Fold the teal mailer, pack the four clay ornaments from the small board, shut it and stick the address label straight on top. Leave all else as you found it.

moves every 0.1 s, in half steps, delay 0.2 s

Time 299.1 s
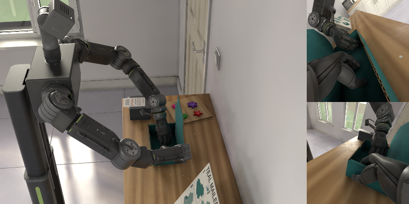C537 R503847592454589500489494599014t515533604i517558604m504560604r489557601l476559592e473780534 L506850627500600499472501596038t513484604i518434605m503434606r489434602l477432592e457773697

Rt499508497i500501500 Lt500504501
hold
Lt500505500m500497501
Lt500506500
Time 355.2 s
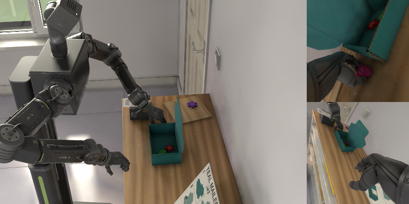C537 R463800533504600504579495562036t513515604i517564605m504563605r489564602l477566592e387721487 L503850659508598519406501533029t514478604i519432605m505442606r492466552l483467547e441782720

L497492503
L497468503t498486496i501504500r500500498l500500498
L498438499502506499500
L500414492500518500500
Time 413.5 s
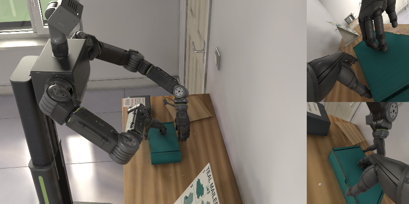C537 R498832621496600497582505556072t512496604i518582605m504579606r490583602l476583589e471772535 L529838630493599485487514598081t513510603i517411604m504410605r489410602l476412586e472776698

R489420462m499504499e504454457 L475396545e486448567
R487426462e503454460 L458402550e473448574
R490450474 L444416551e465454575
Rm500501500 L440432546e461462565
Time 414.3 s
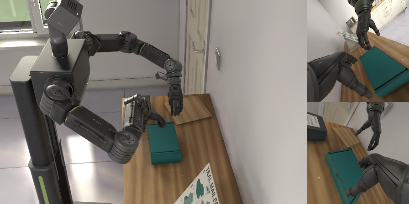C537 R496815614495600497582506556074t512496604i518582605m503583605r490583602l476583589e471763526 L519811644494599485487514598081t513510603i517411604m504410605r489410602l476412586e463762718

hold
hold
L496498499i501500500r500501500
Lr500518501l500506503
Li502500500m501500500r501545489l503530505
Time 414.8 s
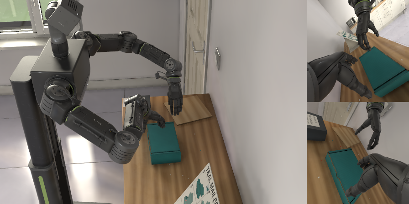C537 R496816614495600497582506556074t512496604i518582605m503583605r490583602l476583589e471763526 L519812644493599485487514598081t513510603i517411604m504410605r489410602l476412586e463762718

Li502500500r502554464l506551489
Lm502500500r502536455l505547467
Lm501500500r501513464l504526463
Lr501501487l501505474
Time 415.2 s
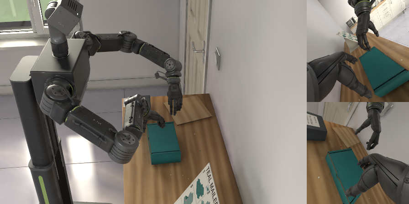C537 R496816614495600497582506556074t512496604i518582605m503583605r490583602l476583589e471763526 L519812644493599485487514598081t513510603i519412605m504410605r491462581l480454586e463762718

hold
Lr500500498
Ll500500498
Lr500500498
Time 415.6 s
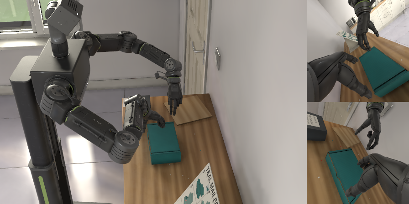C537 R496816614495600497582506556074t512496604i518582605m503583605r490583602l476583589e471763526 L519812644493599485487514598081t513510603i520412605m505410605r492467557l482467552e463762718

Lr500500499 B499499501
B493491504
B484479509
B476468514
B471462516
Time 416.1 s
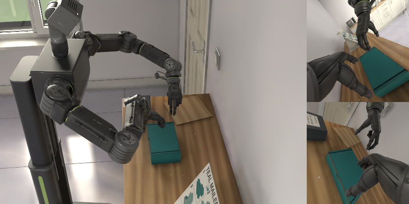C537 R495816613495600496582506557074t512496604i518582605m503583605r490583602l476583589e469763523 L518812644493599484486514598081t513510603i520412605m505410605r492467556l482468550e458762716

B472462516
B478470513
B488484507
hold
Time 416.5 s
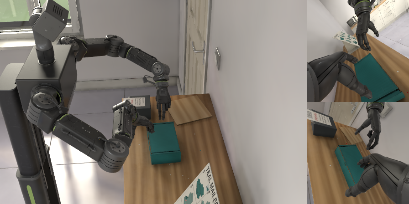C537 R480815601496600497579505561074t512496604i518582605m503583605r490583602l476583589e461763512 L502811632495599485482514597081t513510603i520412605m505410605r492467556l482468550e442762704

hold
hold
hold
hold
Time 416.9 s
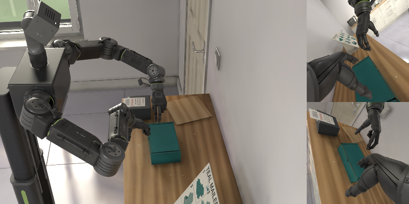C537 R481816601495600496579506561074t512496604i518582605m503583605r490583602l476583589e461763512 L502812633494599484481514597081t513510603i520412605m505410605r492467556l482468550e441762703

hold
hold
hold
hold
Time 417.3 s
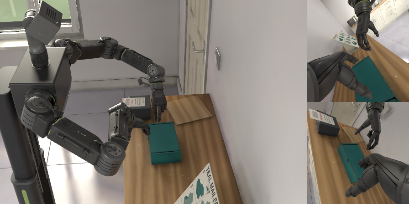C537 R479815600496600497579505561074t512496604i518582605m503583605r490583602l476583589e461763512 L500811632494599485481514597081t513510603i520412605m505410605r492467556l482468550e441762703

hold
hold
hold
hold
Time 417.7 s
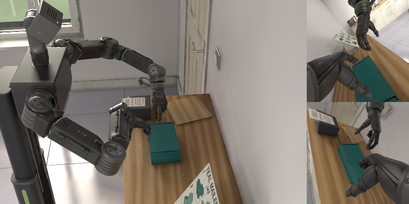C537 R480816601495600497579506561074t512496604i518582605m503583605r490583602l476583589e461763512 L501812632494599484481514597081t513510603i520412605m505410605r492467556l482468550e441762703

hold
hold
hold
L498500494
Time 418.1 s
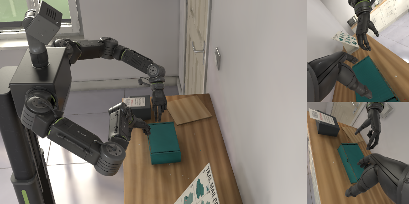C537 R480816601495600497579506561074t512496604i518582605m503583605r490583602l476583589e461763512 L501812632494599485481514597081t513510603i520412605m505410605r492467556l482468550e441762703

L500502485499496498500
L506508471496490495500e501524487
L512512455491484492500e496542480
L516516441486476487500e490560474
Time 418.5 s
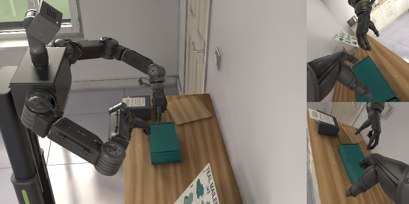C537 R480816601495600497579506561074t512496604i518582605m503583605r490583602l476583589e461763512 L501812631495599484480514597081t513510603i520412605m505410605r492467556l482468550e441763702

L522514431481468485500e484572467
L526508424474460482500e472584460
L530498425463450481500e460596453
L532488437455442480500e441604448
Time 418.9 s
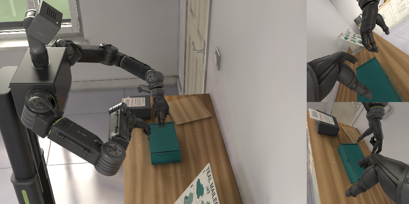C537 R480816601495600497579506561074t512496604i518582605m503583605r490583602l476583589e461763512 L505815621504597476467524591081t513510603i520412605m505410605r492467556l482468550e438775697

L532478460445432476500e419610444
L532470495439424476500e397608438
L524470539435418475500e374602432
L509474589436414473500e354590427
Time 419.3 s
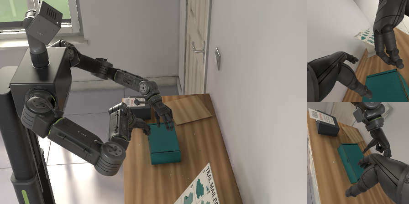C537 R480816600495600497579506561074t512496604i518582605m503583605r490583602l476583589e461763512 L512812610527586456443551565081t513510603i520412605m505410605r492466556l482468550e426793688

L485486635442412471500e337576424
L452500672453414468500e323556422
L415514695468418468500e315532420
L376524700483426470500e312506419
